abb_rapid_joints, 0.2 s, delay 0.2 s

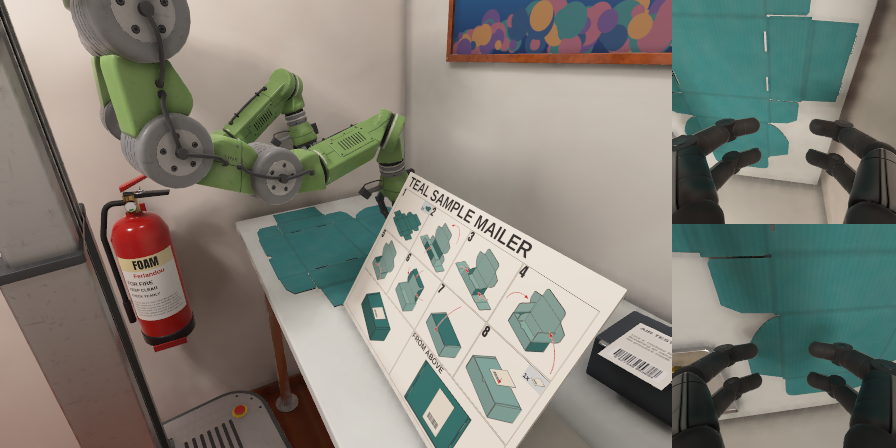R joints -10 1 50 49 35 -105 -37, 597 -101 70, 22 7 -97, 16 98 11, 49, tips 18 -33 131, 18 32 131, -18 32 131, -18 -32 131. L joints 5 -5 40 89 71 -150 -37, 514 194 152, 19 -14 -97, 15 98 -11, 49, tips 18 32 131, 18 -32 131, -18 -32 131, -18 32 131. Torso joints 735. Base. Camera 16 -792 490, 45 79 -42, 85 -52 -7
T_ROB_R: MoveAbsJ [-9.8,1.4,50.2,48.6,34.8,-104.9,-37.0], vmax, fine, tool0;
T_ROB_R: g_MoveTo 49.2;
T_ROB_R: Set_thumb [18.4,-32.8,131.4];
T_ROB_R: Set_index [18.4,32.3,131.4];
T_ROB_R: Set_middle [-18.4,32.3,131.4];
T_ROB_R: Set_ring [-18.4,-32.3,131.4];
T_ROB_L: MoveAbsJ [4.6,-4.5,39.7,88.8,71.0,-149.6,-36.7], vmax, fine, tool0;
T_ROB_L: g_MoveTo 48.6;
T_ROB_L: Set_thumb [18.4,32.5,131.3];
T_ROB_L: Set_index [18.4,-32.1,131.2];
T_ROB_L: Set_middle [-18.4,-32.1,131.2];
T_ROB_L: Set_ring [-18.4,32.1,131.2];
Set_torso [735.2];
Set_base [0.0,0.0,0.0];

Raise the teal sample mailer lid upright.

T_ROB_R: MoveAbsJ [-9.9,2.0,48.6,48.2,33.8,-102.8,-37.9], vmax, fine, tool0;
T_ROB_R: g_MoveTo 49.5;
T_ROB_R: Set_thumb [18.4,-32.8,131.9];
T_ROB_R: Set_index [18.4,32.0,131.6];
T_ROB_R: Set_middle [-18.4,32.0,131.6];
T_ROB_R: Set_ring [-18.4,-32.0,131.6];
T_ROB_L: MoveAbsJ [3.5,-1.7,36.5,87.9,67.9,-146.3,-38.7], vmax, fine, tool0;
T_ROB_L: Set_thumb [18.4,32.9,132.1];
T_ROB_L: Set_index [18.4,-32.1,131.4];
T_ROB_L: Set_middle [-18.4,-32.1,131.4];
T_ROB_L: Set_ring [-18.4,32.1,131.4];
Set_base [0.0,0.1,0.0];
